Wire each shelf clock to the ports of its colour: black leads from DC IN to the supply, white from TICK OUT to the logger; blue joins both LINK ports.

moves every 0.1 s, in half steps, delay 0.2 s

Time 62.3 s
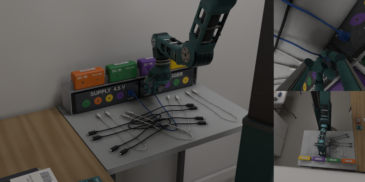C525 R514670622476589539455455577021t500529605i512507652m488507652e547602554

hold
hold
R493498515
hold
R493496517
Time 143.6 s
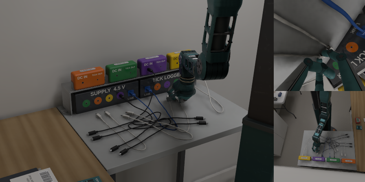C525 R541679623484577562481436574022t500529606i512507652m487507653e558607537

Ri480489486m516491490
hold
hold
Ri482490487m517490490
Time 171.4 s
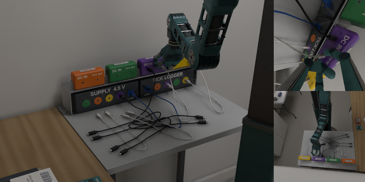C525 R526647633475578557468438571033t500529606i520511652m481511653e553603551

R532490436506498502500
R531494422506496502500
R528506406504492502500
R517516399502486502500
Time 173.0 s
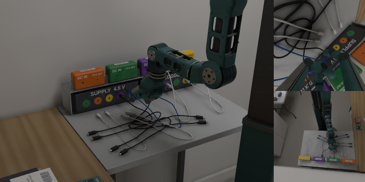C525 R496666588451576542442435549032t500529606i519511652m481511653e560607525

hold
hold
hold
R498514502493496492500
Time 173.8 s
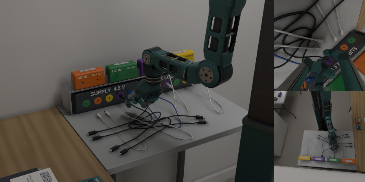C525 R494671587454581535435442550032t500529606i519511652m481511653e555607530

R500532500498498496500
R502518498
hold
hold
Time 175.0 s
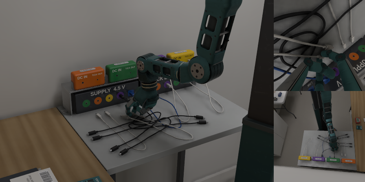C525 R494679588457585531431447550021t500529606i512507652m488507652e552607533

hold
hold
Rt500500499
hold
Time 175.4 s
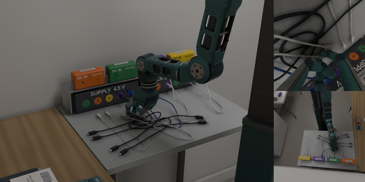C525 R494679588457585531431447550020t500529606i512507652m489506651e552607533

hold
R517498489
R535490478
R543460481502502500500
R542428495502504502500
R543406511502506502500
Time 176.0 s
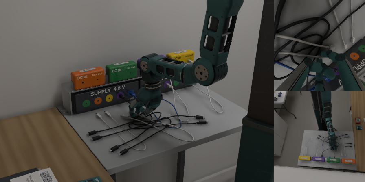C525 R499676585458585531431448550020t500529606i512507652m489506651e557607529

R548406523500508502500
R565430536502512504500
R587462544502514504500
R602486549504514504500
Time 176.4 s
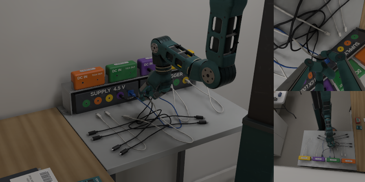C525 R510658589458584534435446554020t500529606i512507652m489506651e560607525

R606500551504514502500
R606506549504514502500
R606506551504516502500
R602504557504516502500
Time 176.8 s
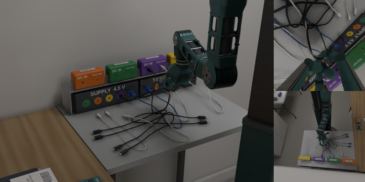C525 R528657598459582539441443558020t500529605i512507652m489506651e561607523

R595500570506518502500
R572496587506520504500
R549494601506522504500
R527504606506520502500
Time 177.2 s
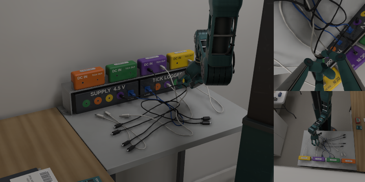C525 R548658611462580546450440562020t500529606i514508653m491505651e560607528

R515520603506520502500t500500499m512493491
R504542582506516502500i471483482m504497497
R496556560504512502500i470482482m497501503
R491550547t500500501i473482484m490504508
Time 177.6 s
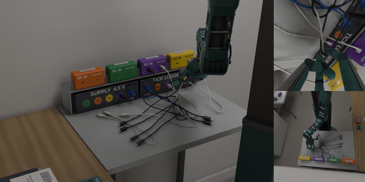C525 R551661631466578553459437566022t500529605i521512656m504498641e561605544

R487534541502506500500t500500502i476482485m487505509
R490516527i476481485m486506510
R497506514
Rm500500501
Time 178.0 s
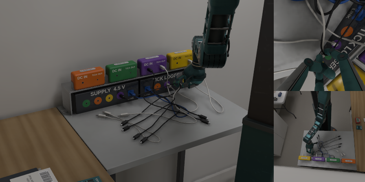C525 R549671638467577555461436566019t500529606i520512655m499501645e560603553

Ri479488488m511493492
Rt500500499i480490489m516490488
Ri480490489m518489486
Ri478489489m514491489
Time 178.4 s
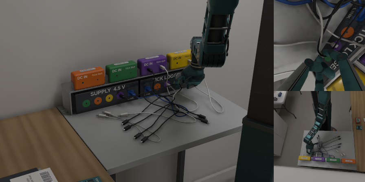C525 R548671639467577555461436566021t500529607i517510654m494504649e560602554

Ri475488488m509494493
hold
hold
hold
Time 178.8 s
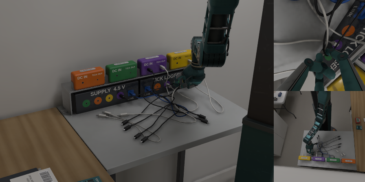C525 R549671639468577555461436566024t500529606i520511655m509495637e560602554

hold
hold
R500494494
R499490480
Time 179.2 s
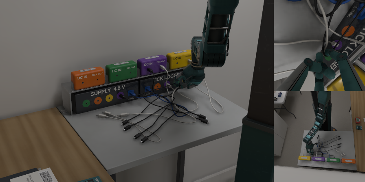C525 R549671639468577555461436566025t500529605i518510655m511494635e560602554

R500488468
R499490462
R503492458
R507496453500502502500
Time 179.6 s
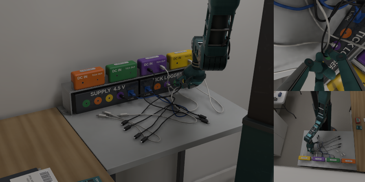C525 R549669634468577556462436567023t500529605i515509654m512493633e560604548

R511498453t500500502
R513498453t500500501
R513498457
R508498473
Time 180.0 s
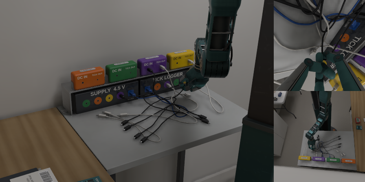C525 R551668625468576556463436567015t500529606i505503649m510494636e560606540

hold
hold
Rt500500499
R500500500
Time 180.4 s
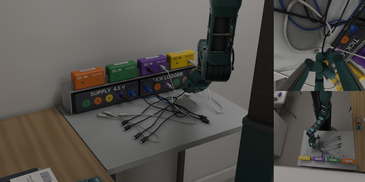C525 R552668621468576556463435567015t500530606i505503649m510494636e560607534

R501502490498500498500t500499500
R503506478496500498500t500500501
R504510470496500496500t500500502
R504512468494500496500
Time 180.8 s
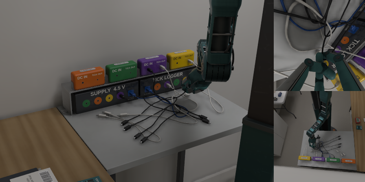C525 R552669619469578555462437568014t500529605i505503649m510494636e560607533

R502510470494498496500
R502510470494498496500
R503508478
Rt500500499
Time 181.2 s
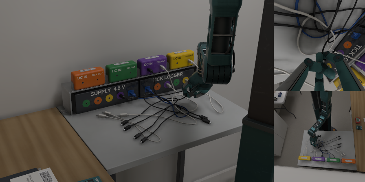C525 R553671612470581551460441570015t500530606i505503649m510494636e560607529

hold
hold
hold
Rt500500501i504502503m493504507
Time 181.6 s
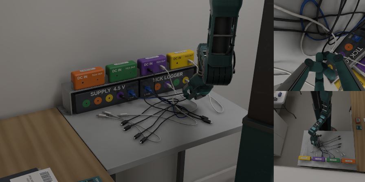C525 R553671611471581551460441570015t500530605i505503649m510494636e560607528

Ri513507502m480511515
Ri513508502m481511514
Ri513507501m481511512
Ri515509502m485509506
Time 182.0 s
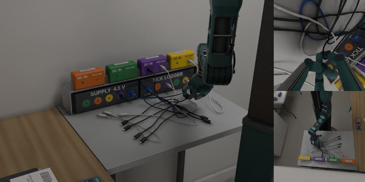C525 R553671611471581551460441570015t500530606i512507651m503498643e560607528

Ri516509502
Ri516509501
Rt500500499i516509500
Ri513507499
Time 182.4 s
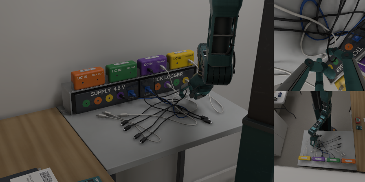C525 R553671611471581551460441570036t500530606i528516653m485509652e560607528

hold
Rt500500501
Ri502501500
R500496500
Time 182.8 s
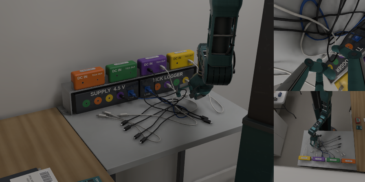C525 R553671611471581551460441570049t500530606i543525652m483510652e560607528

R502480500502500502500
R502460502504502502500
R504448502504502502500
R504446504504504504500
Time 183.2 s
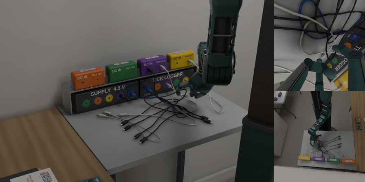C525 R553669611470580552460440570049t500530607i543525652m483510652e560607528

R509462507504512502500
R513480513502520500500
R513492515498524500500
R513494517498526500500
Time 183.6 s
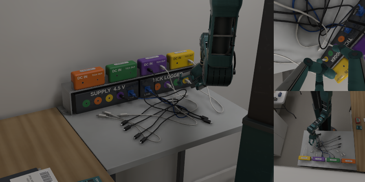C525 R555659612474578556467438571049t500530607i543525652m483510652e560607527

R513496517498526500500
R515498515498526498500
R513498515498526498500
R513498515498524500500
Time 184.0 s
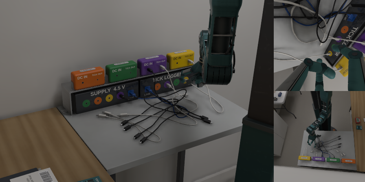C525 R559658616485579559481439577049t500530607i543525652m483510652e560607530

R511498513498520500500
R509500511498516500500
R504500506500510500500
hold
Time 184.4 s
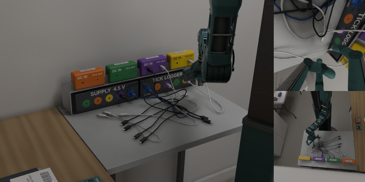C525 R561658619494580559492440580049t500530607i543525652m483510652e560607533

hold
hold
Ri484491500
Ri486492502
Ri486492502
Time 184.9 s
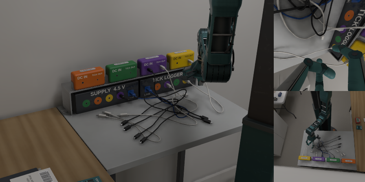C525 R561658619495580560494440580049t500530607i543525652m483510652e560607533

Ri486492500
Ri486492499
hold
hold
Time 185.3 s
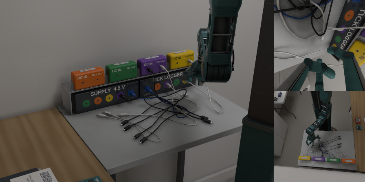C525 R561658619495580560494440580036t500530607i526515654m483510652e560607533

hold
hold
R498500504498506500500
R494502506496514500500
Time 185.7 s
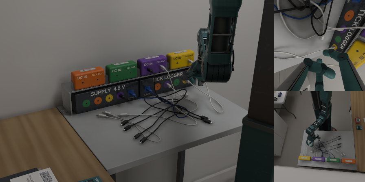C525 R561658619495580560494440580029t500530607i517510653m483510652e560607533

R493504509494520498500
R493506509492520499500
R493504509492520501500
R493504509494520502500
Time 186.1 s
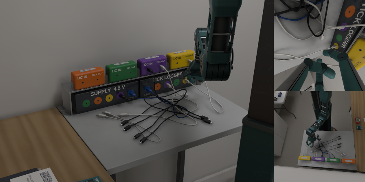C525 R561659620503582557503443582029t500530607i517510653m483510652e560607536

R495504508494520502500
R495504508492520501500
R493504509492522501500
R493504509494522502500
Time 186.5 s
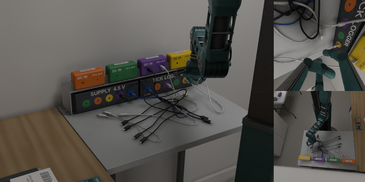C525 R560660622509585552514447583029t500530607i517510653m483510652e559606540

R493506509494520502500
R493504509492520503500
R493504509492520503500
R493506511492520503500
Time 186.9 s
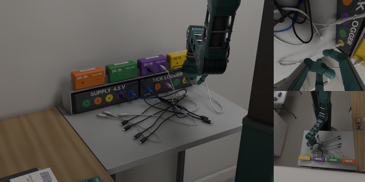C525 R558661623516587546528451583029t500530607i517510653m483510652e559605545

R489512511492516505500
R485516515492516505500
R481518515490514505500
R479518515488512507500
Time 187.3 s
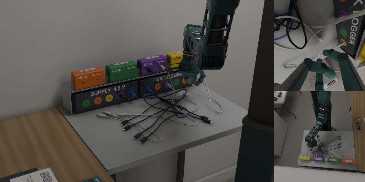C525 R556663626520590538541457581029t500530607i517510653m483510652e558603552

R481518513490510507500
R485518511492510505500
R490510507494506504500
R496502502
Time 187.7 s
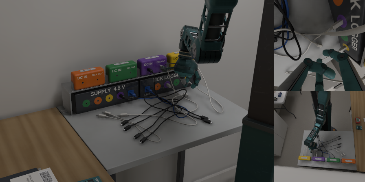C525 R552667628519593531548464580029t500530607i517510653m483510652e557601559

hold
hold
hold
R492514501500502500500
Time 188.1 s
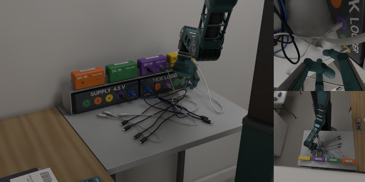C525 R551668629518594528550466580029t500530607i517510653m483510652e556599561

R484528503502504500500
R484536503502504500500
R490534501
R496530500500502500500
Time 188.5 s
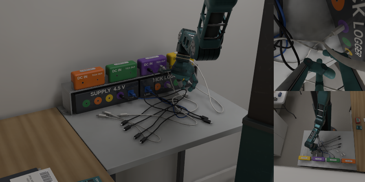C525 R549671629519594529552466578029t500530607i517510653m483510652e556599562

R498524500
R500514500
hold
hold
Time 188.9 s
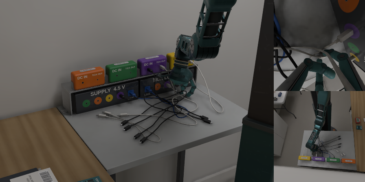C525 R549677629519594528553466578029t500530607i517510653m483510652e555598564

hold
Ri492495500m509495500
Ri483490493m517490493
Ri483490492
Ri480488487m519489488
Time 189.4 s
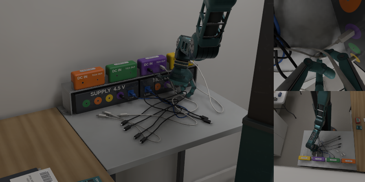C525 R549677629519594529553466578025t500530607i514508653m486508653e555598564

Ri479488486m520488486
hold
hold
hold
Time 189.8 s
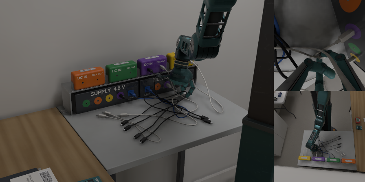C525 R549677629519594529553466578020t500530607i512507652m489506652e555598564

hold
R502484494504488498500
R503468490510476495500
R503462486514466497500
